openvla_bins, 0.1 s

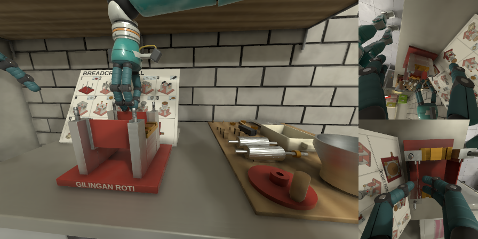R -125 -39 313, -1 98 20, -8 20 -98, 15, tips 0 -17 145, 12 16 146, -12 16 146. L -331 -63 211, 41 86 31, -22 -24 95, 126, tips 0 75 146, 12 -74 147, -12 -74 147. Base. Head -20 14. Camera 186, 0 -97 -24

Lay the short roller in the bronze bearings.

128 120 126 128 128 128 31 128 128 128 128 128 128 128 128 128 128 128 128 128 128 128 254 128 128 128 128 128 128 128 128 128 128 128 128 128 128
